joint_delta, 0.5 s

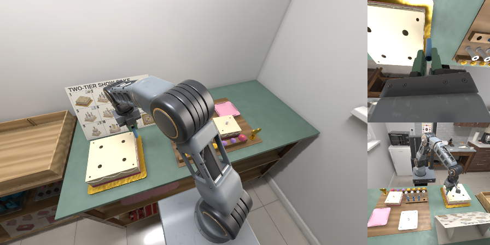R joints -29 25 91 0 64 13, 483 231 185, 0 0 -100, 27 -96 0, 15. Torso joints 457. Base. Camera 14 142 682, 63 -21 -75, -32 -95 0

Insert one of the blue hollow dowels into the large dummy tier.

R436569382502552537494 B500500500
